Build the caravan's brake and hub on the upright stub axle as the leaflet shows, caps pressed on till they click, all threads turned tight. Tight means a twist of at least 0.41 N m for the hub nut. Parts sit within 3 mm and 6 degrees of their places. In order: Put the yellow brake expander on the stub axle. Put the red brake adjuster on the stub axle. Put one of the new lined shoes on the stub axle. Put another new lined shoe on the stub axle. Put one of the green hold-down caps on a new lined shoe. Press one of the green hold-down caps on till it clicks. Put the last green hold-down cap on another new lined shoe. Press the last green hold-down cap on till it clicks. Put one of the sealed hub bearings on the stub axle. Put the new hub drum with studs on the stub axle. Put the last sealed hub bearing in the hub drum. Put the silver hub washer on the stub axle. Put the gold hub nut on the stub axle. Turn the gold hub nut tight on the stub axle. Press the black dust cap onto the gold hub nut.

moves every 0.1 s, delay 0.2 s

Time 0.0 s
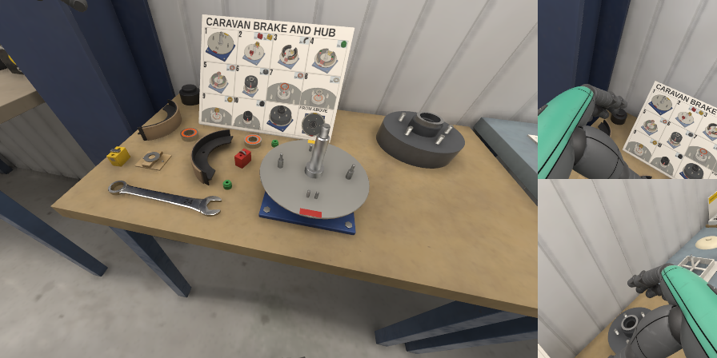C547 R577495325483550585595487527096t515488623i521606624m504606625r487607622l472604602e623507230 L440507333563557553555515418096t515512623i521394624m504394625r487393622l472396602e394559260 E492532

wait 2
Li501500500r500511501l500502501
Li502500500m501500500r500542494l502524507
Li502500500m502500500r502563467l506554496
Lr503550448l507561468
Lr502523457l505538455
Ll501511465
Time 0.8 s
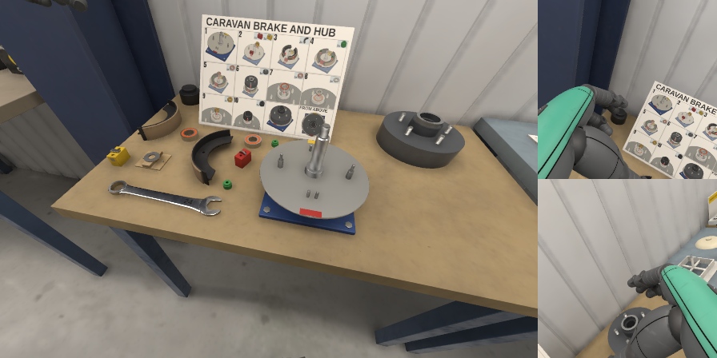C547 R577495325483550585595487527096t515488623i521606624m504606625r487607622l472604602e623507230 L440507333563556553555515418096t515512623i523395624m505394625r488450602l476438605e394559260 E492532

Ll500500486
Li500502501r500499495l500499494
L494510501500496499500t500494501i500509501m500506500
L485526503499490498500t500489501i500514501m500512500
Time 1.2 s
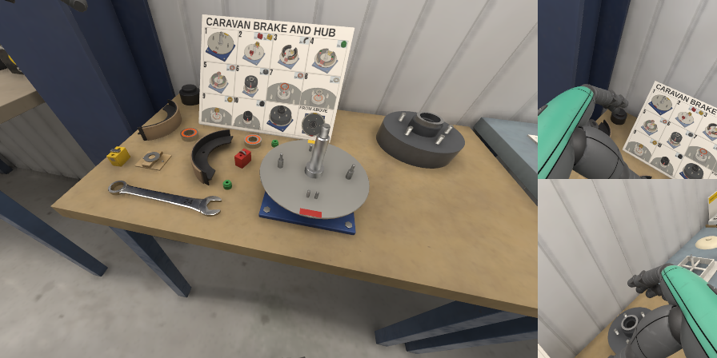C547 R577495325483550585595487527096t515488623i521606624m504606625r487607622l472604602e623507230 L440507333563556553555515418096t515512623i523394624m506394625r490461570l478462563e394559260 E492532

L478538504498486498500t500489501i501512500m500512500
L475544505498484498500t500488500i501510500m500512500
L475546506498483497500t500487500i500511500m500512500
L475546506498482497500t500488500i500510500m500512500
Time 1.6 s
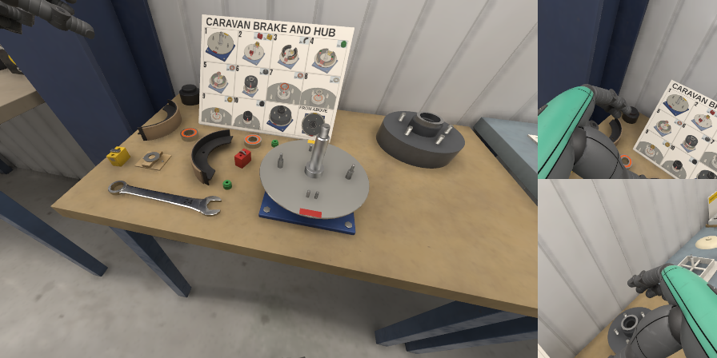C547 R577495325483550585595487527096t515488623i521606624m504606625r487607622l472604602e623507230 L433518335556556561567513427078t515501624i524409625m506406625r490460566l478461560e392568250 E492532

L475546505498482498500t500494500i500502500m500503500l501500499
L475546505498482498500t501479498i499509499m500509498r500500498l501499498
L475546506498482497500t500497500i500502500m500503500r501500500l501500500
L475546507498482497500t501488499i499509499m500509499r500500499l500500499e505515480
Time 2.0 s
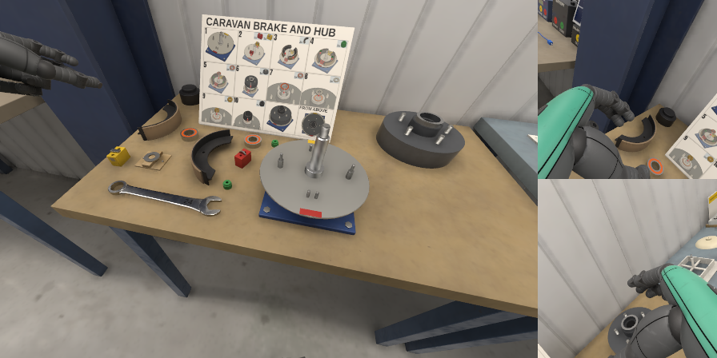C547 R577495325483550585595487527096t515488623i521606624m504606625r487607622l472604602e623507230 L423536337543556571582508444056t515489624i524419626m506417625r490460566l479461560e392575241 E492532

L475547507498482497500t499507501i501497500m500499501r500500501l500500501
L474547506498482498500
L477542505498484498500
L482534505498487498500t500503500i500499500e508509495
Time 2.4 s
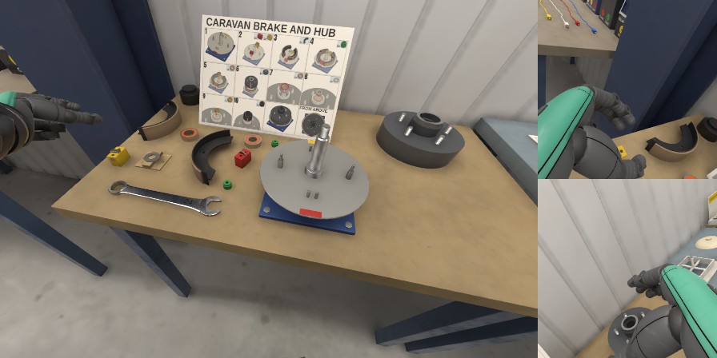C547 R577495325483550585595487527096t515488623i521606624m504606625r487607622l472604602e623507230 L411556340525556579594503467039t516478624i523425625m506424625r490460565l479461559e395583233 E492532

L488522503499491498500e504504498
L495509501e501502500
Le500501501
hold
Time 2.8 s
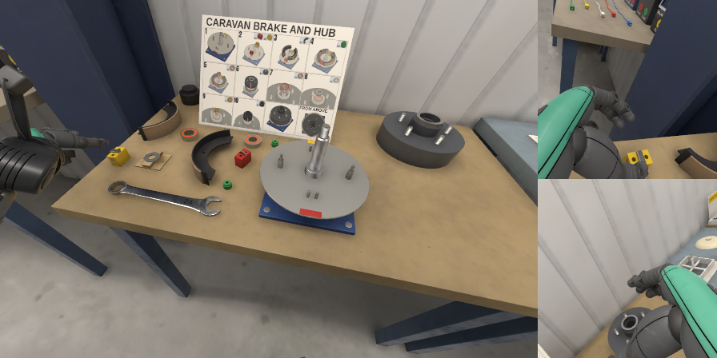C547 R577495325483550585595487527096t515488623i521606624m504606625r487607622l472604602e623507230 L403570342512557581599500486050t515485625i524421625m506421625r490460566l479461560e398587230 E492532

L500499500
hold
L500503500
L500515500
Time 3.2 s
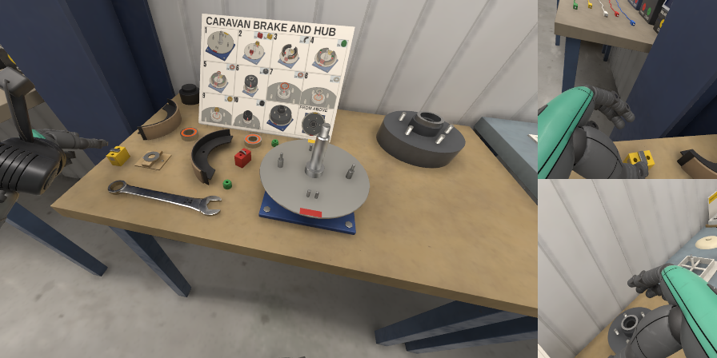C547 R577495325483550585595487527096t515488623i521606624m504606625r487607622l472604602e623507230 L403571342511557581599500487050t515486625i524421625m506421625r490460566l479461560e398587230 E492532

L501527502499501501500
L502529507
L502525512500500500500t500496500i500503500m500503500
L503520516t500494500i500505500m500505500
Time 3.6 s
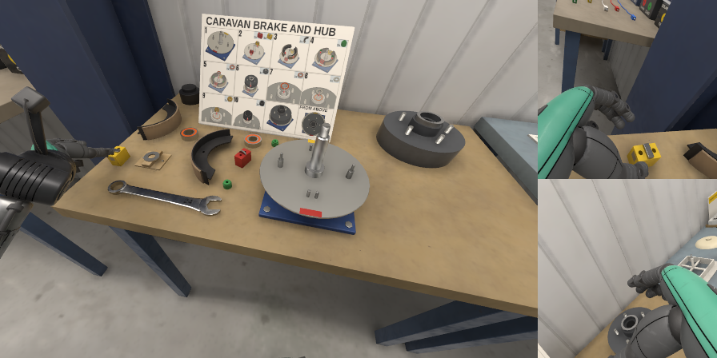C547 R577495325483550585595487527096t515488623i521606624m504606625r487607622l472604602e623507230 L403580343511558581599500486050t515486625i524421625m506421625r490460566l479461560e400589227 E492532

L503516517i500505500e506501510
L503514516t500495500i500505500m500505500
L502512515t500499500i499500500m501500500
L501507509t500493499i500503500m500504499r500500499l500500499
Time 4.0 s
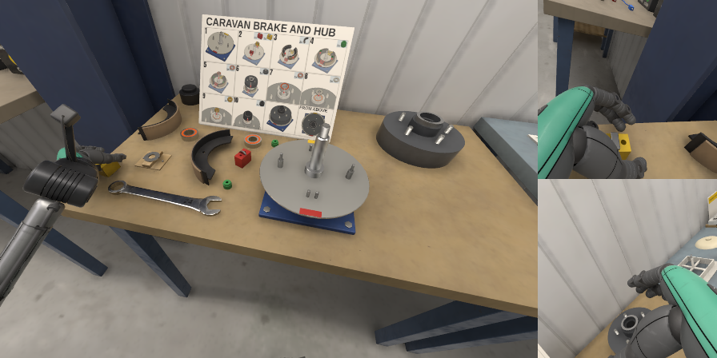C547 R577495325483550585595487527096t515488623i521606624m504606625r487607622l472604602e623507230 L404587349511558581599500486040t515480625i524426625m506425625r490460566l479461560e402590230 E492532

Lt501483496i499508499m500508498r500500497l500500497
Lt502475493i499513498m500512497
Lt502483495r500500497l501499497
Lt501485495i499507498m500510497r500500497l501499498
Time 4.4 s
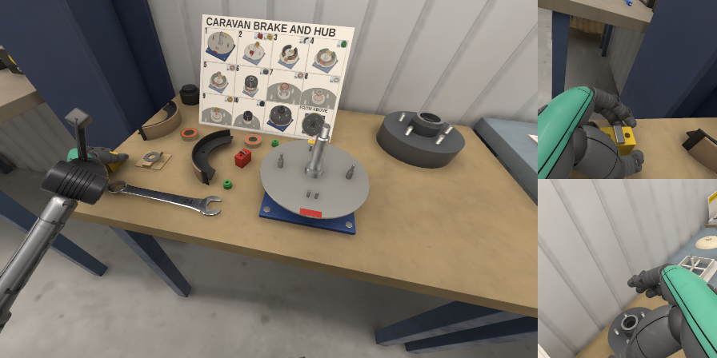C547 R577495325483550585595487527096t515488623i521606624m504606625r487607622l472604602e623507230 L404589352511558581599500486022t516469623i523432625m506432624r490460564l479461558e404590232 E492532

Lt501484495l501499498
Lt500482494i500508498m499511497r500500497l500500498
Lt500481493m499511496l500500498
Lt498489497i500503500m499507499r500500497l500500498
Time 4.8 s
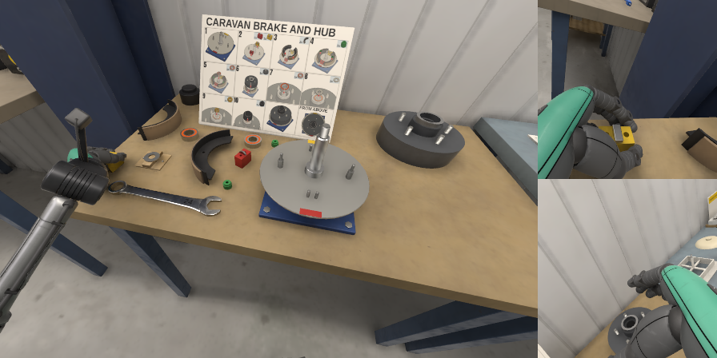C547 R577495325483550585595487527096t515488623i521606624m504606625r487607622l472604602e623507230 L404589352511558581599500486015t518466623i522437624m507435624r490459561l479460555e404590232 E492532

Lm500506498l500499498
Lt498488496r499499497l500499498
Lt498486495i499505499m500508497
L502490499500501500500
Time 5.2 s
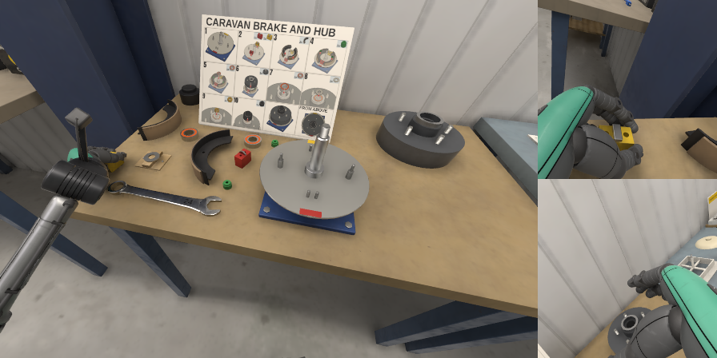C547 R577495325483550585595487527096t515488623i521606624m504606625r487607622l472604602e623507230 L404589352511558581599500486015t517466623i523438624m506436625r491459558l479459552e404590232 E492532

L504475499500502500500r500499498l500499499
L516470500500506500500t498485495m500508497
L533477499500513500500i500504499e496495506
L546484499500518500500t498483494i500505498m499509496e496496503
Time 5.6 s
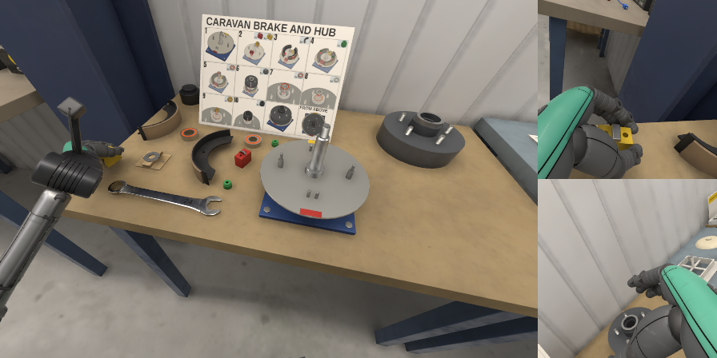C547 R577495325483550585595487527096t515488623i521606624m504606625r487607622l472604602e623507230 L406583352513558581599500484013t517466623i523439624m506436624r490457557l478458551e404590233 E492532

L549488499500520500500t498481493i499507498m499511496e498497503
L549489499500520500500t498480492e500498505
L550491499500520500500i499507498m500512495e501498507
L550491500500520500500e502497510
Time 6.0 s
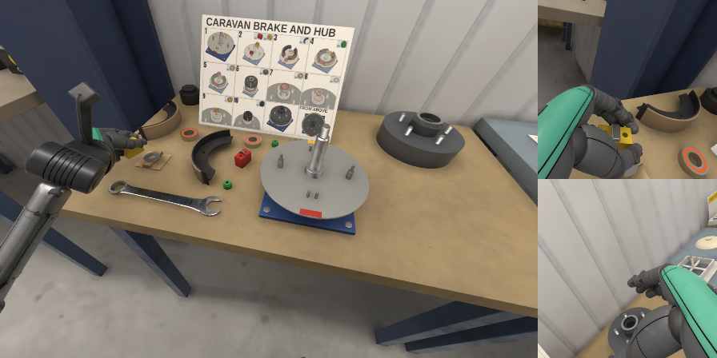C547 R577495325483550585595487527096t515488623i521606624m504606625r487607622l472604602e623507230 L428576352536558573590500456012t517465623i523439624m506437625r490457556l478458551e403588236 E492532

L549490500500520500500e503497512
L549490500500520500500e504497514
L550490500500519500500e505496517
L550490500501519500500e507495519
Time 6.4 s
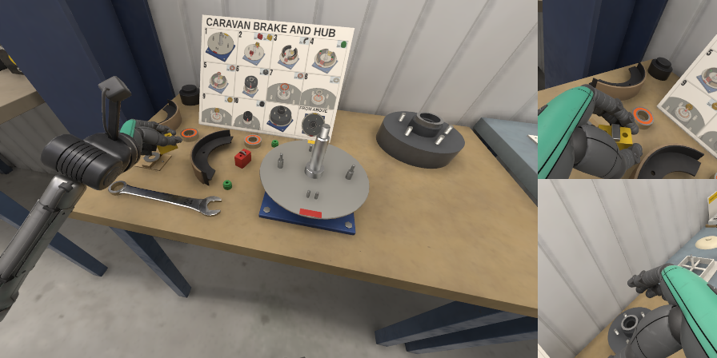C547 R577495325483550585595487527096t515488623i521606624m504606625r487607622l472604602e623507230 L447573352553558562576500435012t517465623i523440624m507437625r490457556l478458551e404587240 E492532

L550490501500520500500e509495520
L550490501500520500500e511494522
L550489501500520500500e512493523
L550490500500519500500e514492523
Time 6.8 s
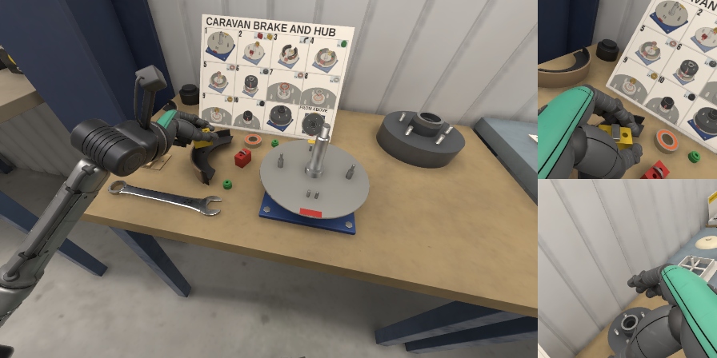C547 R577495325483550585595487527096t515488623i521606624m504606625r487607622l472604602e623507230 L472568351570558542551500414012t517465623i523440624m507437625r490457556l478458551e408585250 E492532

L550490501500519500500
L550490501500520500500
L551490501500520499500
L551490502500519500500
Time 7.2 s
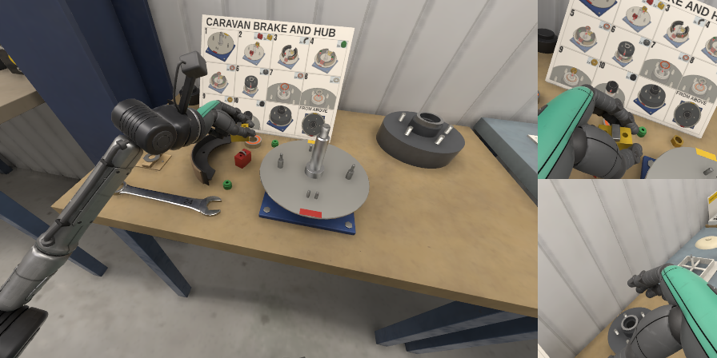C547 R577495325483550585595487527096t515488623i521606624m504606625r487607622l472604602e623507230 L494565351579558520524500403012t517465623i523440624m507437625r490457556l478458551e415581261 E492532

L551490502500519500500
L550490501500519500500t497480492i499506498e521477526
R500499499 L549492501500518500500e519474525
L537499502500514500500e518483517
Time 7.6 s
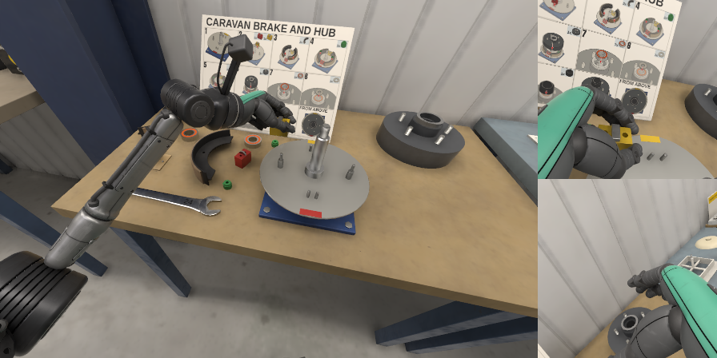C547 R577495325483550585596487527096t515488623i521606624m504606625r487607622l472604602e623507230 L514561351582558499499500400012t517465623i523440624m507437625r490457556l478458551e423576269 E492532

L522512501500508500500e514497506
L509514501500503500500e506503499
L502507500
L500501500
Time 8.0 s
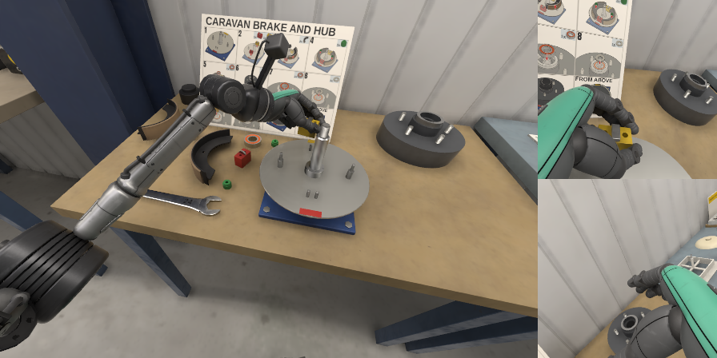C547 R577495324483550585596487527096t515488623i521606624m504606625r487607622l472604602e623507230 L527563350580558485481500402012t517465623i523440624m507437625r490457556l478458551e430569276 E492532

hold
hold
L496504499503500499500
L491512498507500499500
L488518498509500499500
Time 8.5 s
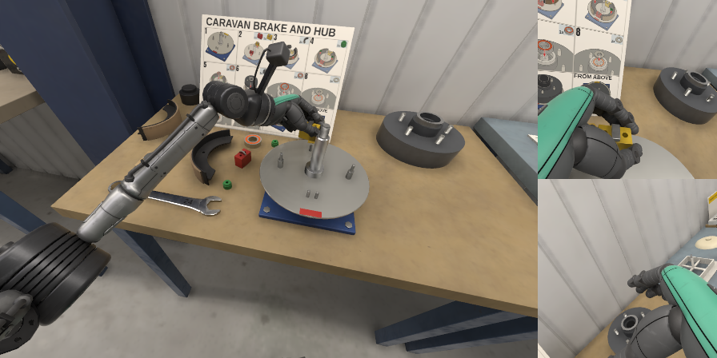C547 R577495325483550585595487527096t515488623i521606624m504606625r487607622l472604602e623507230 L528565351580558485482500402012t517465623i523440624m507437625r490457556l478458551e431570276 E492532

L490517498508500498500t496480492i499505498
L493513499505500499500
L497509500t496481493
L499505500501500500500t498491497i500502500m499506498
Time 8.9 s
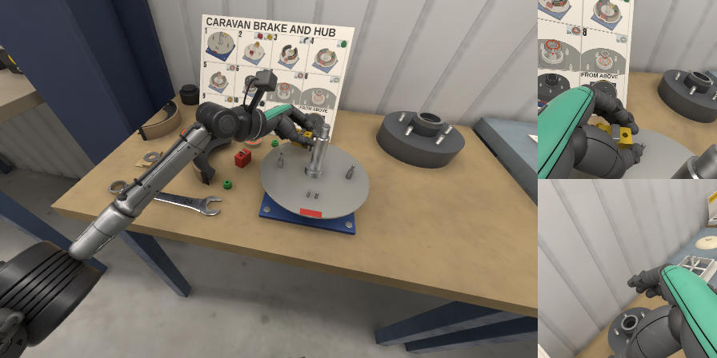C547 R577495325483550585595487527096t515488623i521606624m504606625r487607622l472604602e623507230 L524571350581558491482511402012t517465623i523440624m507437625r490457556l478458551e427576271 E492532

Lt501500500i500500501m500500501r500500501
Lt500501500i500499500m500499500r500500501
L500501500t500501500i500499500m500498500r500499500
Lt499501499i500498499m500498499r500500499
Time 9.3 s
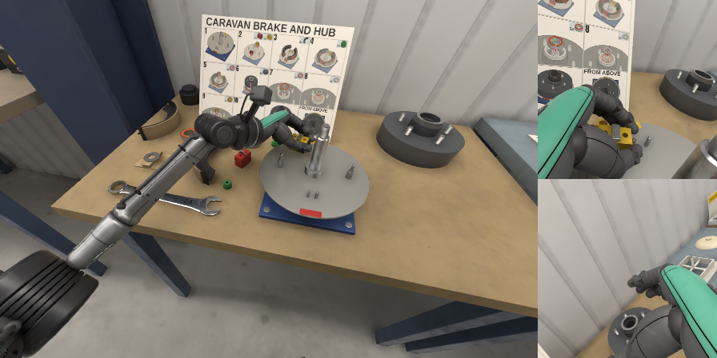C547 R577495325483550585595487527096t515488623i521606624m504606625r487607622l472604602e623507230 L523573350581557493482513403014t517467623i523439625m507436626r490457557l478458551e426577270 E492532

Lt499503500i500497500m500497500
Lt498512500i500490500m500491500r500503503l500500502
Lt498514501i500490501r500501505l501502505
Lt499509501r500502505l501503506
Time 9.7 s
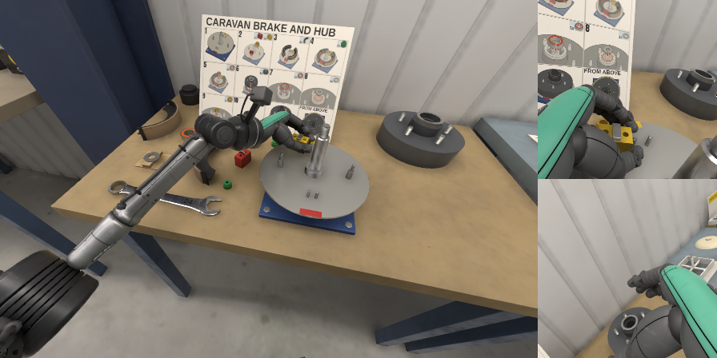C547 R577495325483550585595487527096t515488623i521606624m504606625r487607622l472604602e623507230 L523574350581558492482513403020t517470623i523436625m507433625r490457556l478458551e426577269 E492532

Li500497500l500501503
Lr500500502l500500502
Li500499500r500500502l500500502
L498499501498503500500
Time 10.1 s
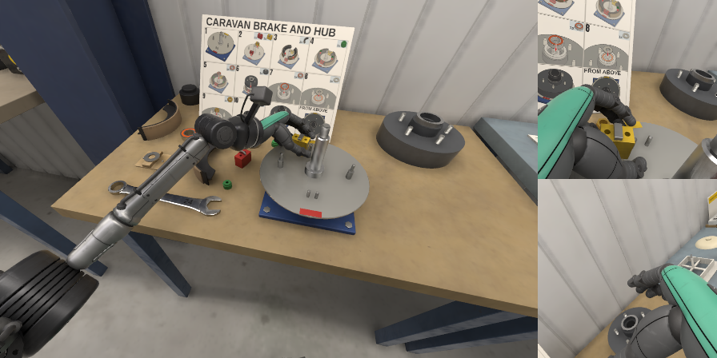C547 R577495325483550585595487527096t515488623i521606624m504606625r487607622l472604602e623507230 L523574350581558492482513403039t515481624i523427625m507426625r490459562l479460556e426577269 E492532

L494499504496508501500r500500503
L490498506494512502500l500500501
L489498507493513502500r500500502
L491497506494512502500r500501501
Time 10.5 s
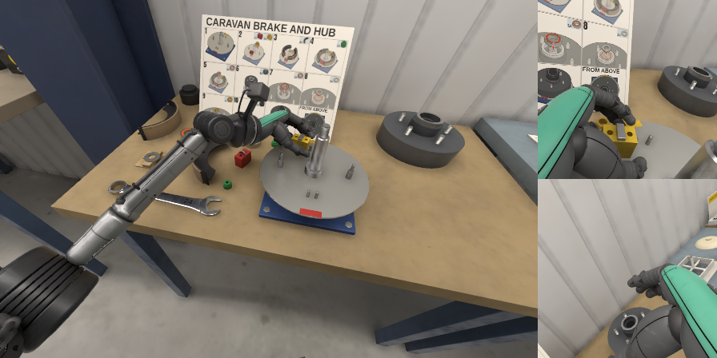C547 R577495325483550585595487527096t515488623i521606624m504606625r487607622l472604602e623507230 L522574351581558486476510403040t515481624i523426625m507426625r490459564l478460558e426575271 E492532

L493497505495511502500l501501501
L495498503496507501500
L498499501498503500500
hold
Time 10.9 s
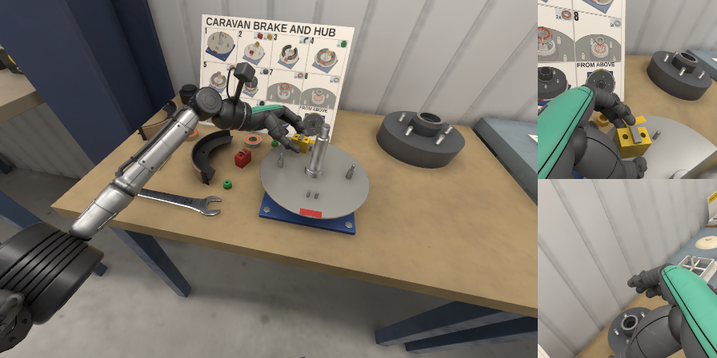C547 R577495325483550585595487527096t515488623i521606624m504606625r487607622l472604602e623507230 L518573353575558467459501409040t515481624i523426625m507426625r490460566l479460559e430569276 E492532

hold
hold
L502500500501499500500t500497500i500501500m500501500
L503501499501498500500t500490498i500504499m500504499r500500498l500500498
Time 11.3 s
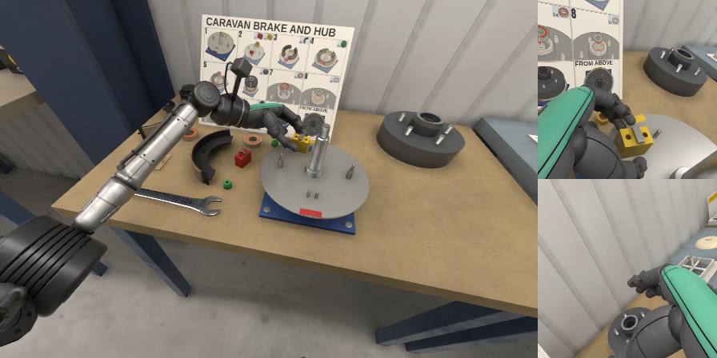C547 R577495325483550585595487527096t515488623i521606624m504606625r487607622l472604602e623507230 L517573353574557464457499410040t516481624i523426625m507426625r490460566l479461560e431568277 E492532

Lt499496500i500504500m500505500r499500500l500499500
Lt499497500i500504500l500500501
L500499500t500499501i500503501m500504501r500500501l500500501
Li500504500m500504500
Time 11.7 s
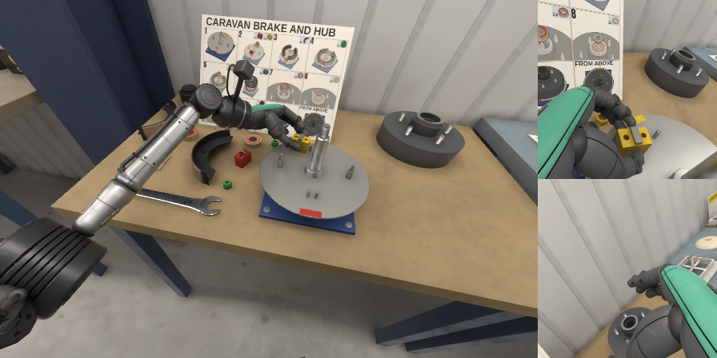C547 R577495325483550585595487527096t515488623i521606624m504606625r487607622l472604602e623507230 L518573353574557466458500409030t515475624i523430625m507430625r490460566l479461559e430568277 E492532

Lt500497500i500504500m500505500
Lt500496500i500505500m500505500
Lt500496500i500505500m500502500
Lt500501500i500505500m500499500
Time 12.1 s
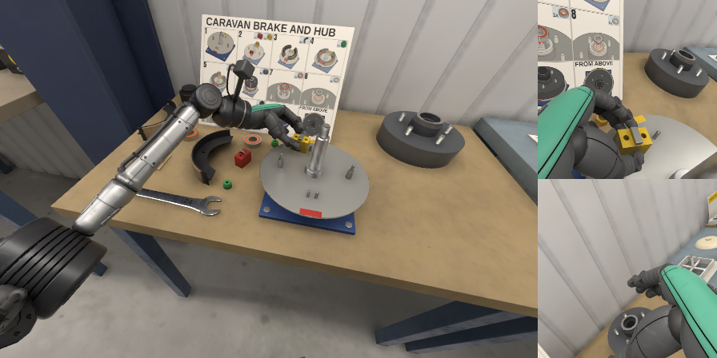C547 R577495325483550585595487527096t515488623i521606624m504606625r487607622l472604602e623507230 L518573353574557466458500409022t515472624i523435625m507435625r490460566l479461560e430568277 E492532

Lt500493498i500503499m500504498r500500499
Lt501483495i499507497m499509497r500500497l500500498
Lt503474491i498511496m499512495l501500497
L500498500r500500497
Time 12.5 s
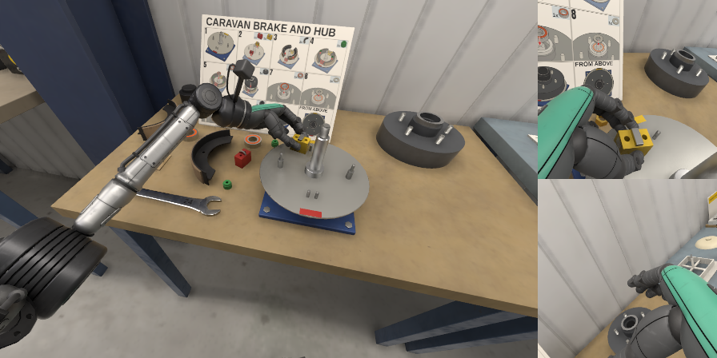C547 R577495325483550585595487527096t515488623i521606624m504606625r487607622l472604602e623507230 L518573353574557466458500409020t515471624i524437625m506436625r490460565l479461559e430568277 E492532

L501487500500499500500t503475491i498512496m500512495r500500497l501499497
L503477499500497500500r500500497
L511480496500491501500r500500497l500500498
L518491492500486501500i499512496r500500497l500500498e493502497
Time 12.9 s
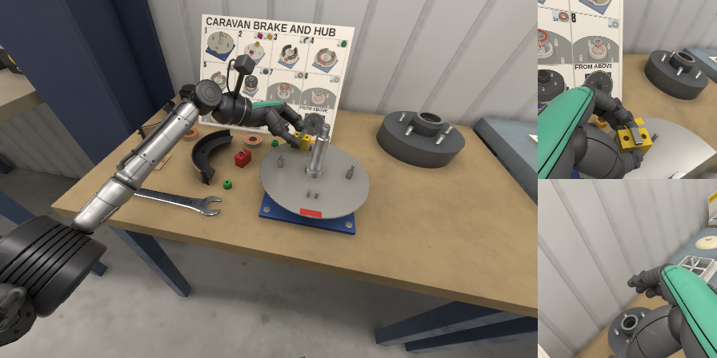C547 R577495325483550585595487527096t515488623i521606624m504606625r487607622l472604602e623507230 L518570353575557467459500409018t515470624i523437625m507437625r490460562l479460556e430568277 E492532

L520497492500485500500e494505496
L517498493500487499500r500499498l500499498e498504497
L509499496499492499500
L503498499
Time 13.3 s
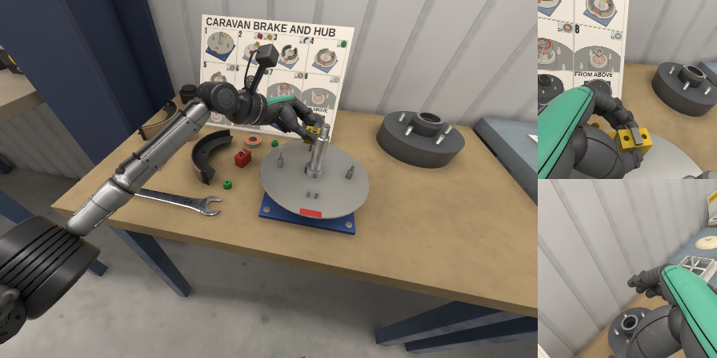C547 R577495325483550585595487527096t515488623i521606624m504606625r487607622l472604602e623507230 L526566350580558483479499402018t515470624i524437625m507437625r491460558l479460553e428568276 E492532

Lr499499499l500499499
hold
hold
L500501500r500499499
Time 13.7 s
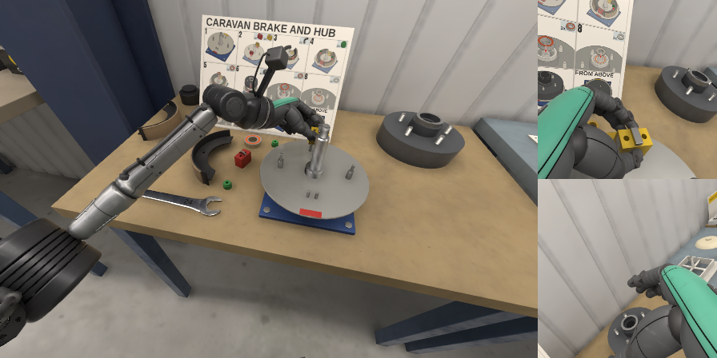C547 R577495325483550585595487527096t515488623i521606624m504606625r487607622l472604602e623507230 L527566350580558485482499402018t515470624i524437625m507437625r490459557l478459552e428568276 E492532

L500503500500499501500
L500505500
L501505500500499501500
L500505500
L500504499
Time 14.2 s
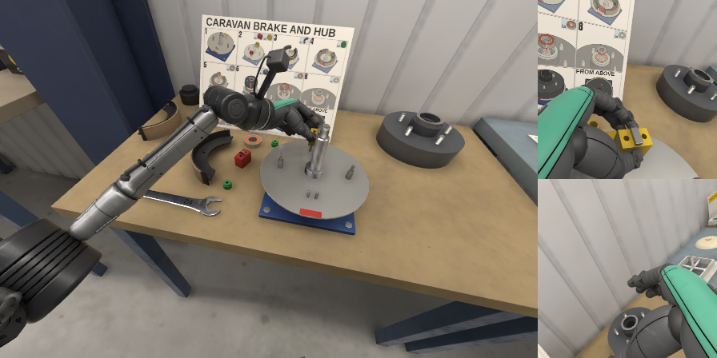C547 R577495325483550585595487527096t515488623i521606624m504606625r487607622l472604602e623507230 L527567351580558485483499402018t515470624i524437625m507437625r490458556l478458551e428569276 E492532

L500505499
L500505500
L500505500
L500504500
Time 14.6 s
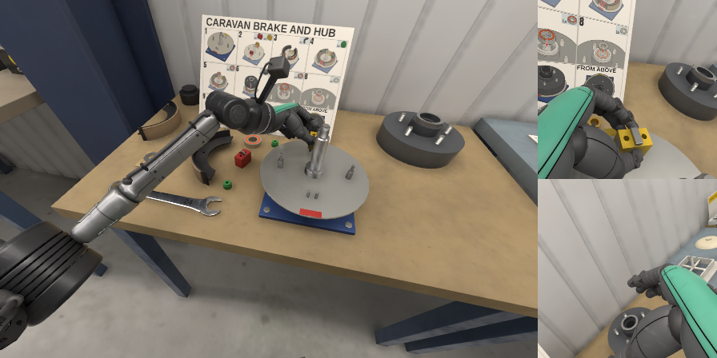C547 R577495325483550585595487527096t515488623i521606624m504606625r487607622l472604602e623507230 L527570351580559486483499401018t515470624i524437625m507437625r490458556l478458551e429570276 E492532

L500504500
L500504500
L499504500
L499504500
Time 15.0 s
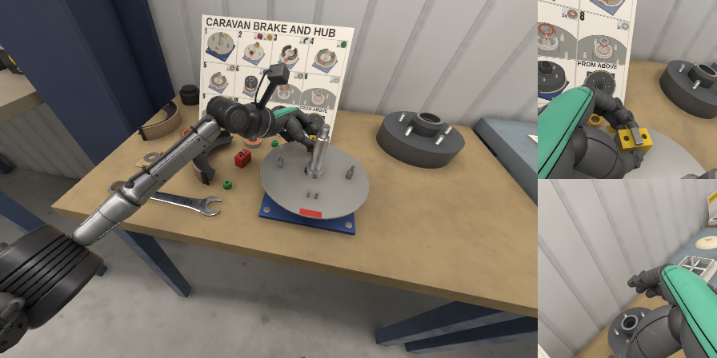C547 R577495325483550585595487527096t515488623i521606624m504606625r487607622l472604602e623507230 L528572351580559485483498401018t515470624i524437625m507437625r490458556l478458551e429570275 E492532

L500503500
hold
hold
hold
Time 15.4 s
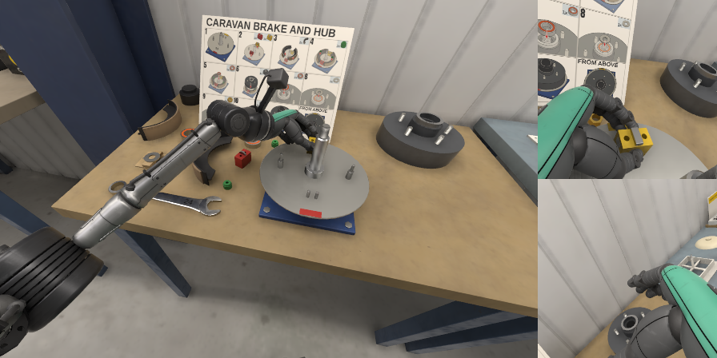C547 R577495325483550585595487527096t515488623i521606624m504606625r487607622l472604602e623507230 L527573351580558486483499401018t515470624i524437625m507437625r490458556l478458551e429571275 E492532

hold
Ri501500500r500492501l500499501
Ri502500500m501500500r500462496l502480507
Rm502500500r502437471l505448498
Rm502500500r502447450l507438471
Ri501500500r502475452l505460452
Rr501496473l502487464
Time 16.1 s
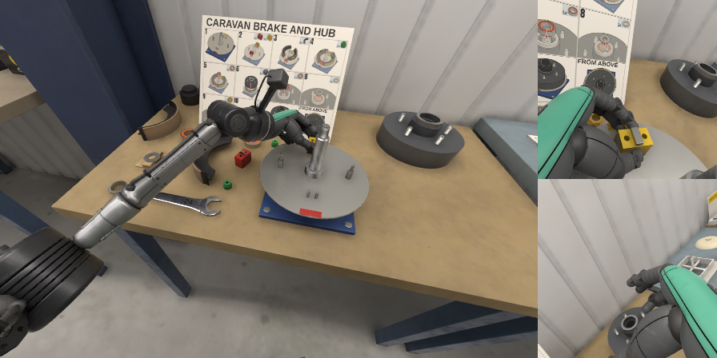C547 R577495325483550585595487527096t515488623i523605624m505606625r487565615l474579609e623507230 L527573351580558486483499401018t516470624i524437625m507437625r490458556l478458551e429571275 E492532

Rl500500483
hold
R495504504500497499500t500505501i500491501m500494500r500500499l500501497 Lt501487496i499506498m499506498
R487512510499491497500t500511501i500486501m500489500 L499500500500500500500t500499500i500501500m500501500
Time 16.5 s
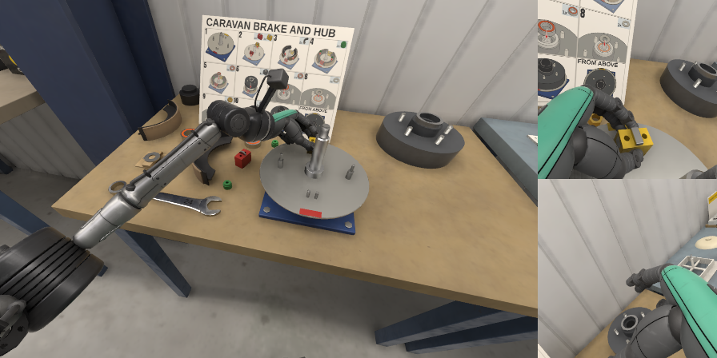C547 R577495325483550585595487527096t515488623i524605624m506606625r490540567l478538563e623507230 L527573351580558486483499401018t516470624i524437625m507437625r490458556l478458551e429571275 E492532

R481519515498485496500t500511501i500486500m500488500 Lt500501500i500499500m500499500
R478521518498483496500t500513500i500489500m500488500 L500500500t500501500i500498500m500498500
R476522519498482495500t500512500i500488500m500488500 Lt500501500i500498500m500498500
R475523518498482495500t500512500i500495500m500488500l501500500 Lt500502500i500497500m500497500
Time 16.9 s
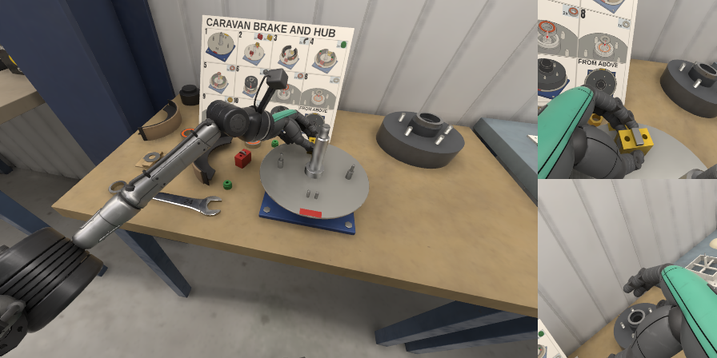C547 R570501329472552581590484541079t515499624i524590625m506595625r490540566l478539560e625513235 L527573351580558486483499401022t516473624i524436625m507436625r490458556l478458551e428571275 E492532

R475522518499482495500t500506500i500495500m500495500 Lt500507500i500493500m500492500r500500503l500501502
R475522519499482495500t500504500i500497500m500495500 Li500493500r500501504l501503503
R476523519498482495500t499500500i500499500m500499500 Lm499495500r500503504l500502505
R476523519498482496500t500511499i500495500m500494499r500500498l500500499 Lr500501505
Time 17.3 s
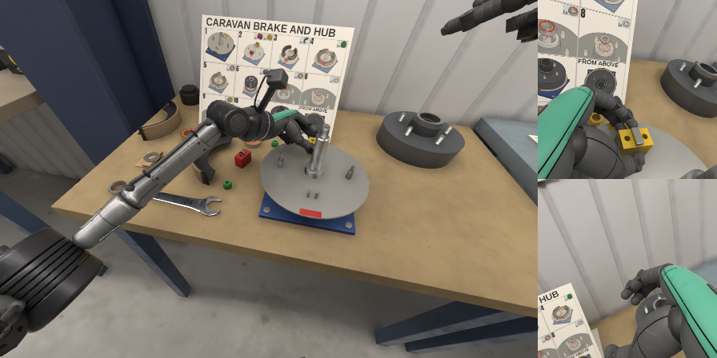C547 R561509336458556571576480561057t515511624i524582625m506583625r490540566l479539560e626518239 L527573351580558486483499401029t515475624i524432625m507432625r490458557l478459552e428571275 E492532

R476522519498482496500t500501500i500499500m500498500r500500499 L493494501r500500504l500500502
R476522520498482495500t501507500i500495500m500496500e492553539 L481484503r500499503l501500502
R475523520498482495500t500497500i500501500m500501500r500500501 L468478502501500501500r500500502
R474524520498482495500t500498500l500500501 L458480499501500502500r500500502l501500502
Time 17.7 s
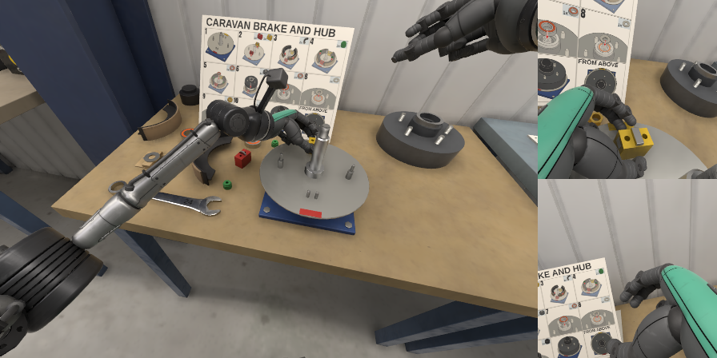C547 R548521344444563554553477582047t515516624i524578625m506579625r490540565l479539559e624534253 L525571351580559486483499401038t515480624i524427625m506427625r490460564l478461557e426570275 E492532

R474522518498482495500 L452483494501500503500l500500502
R474522515498482495500 L448488490500500503500e464494485
R474522514498482495500 L447490488500500503500e463494482
R475523513498483495500 L446491487501500503500e465495479
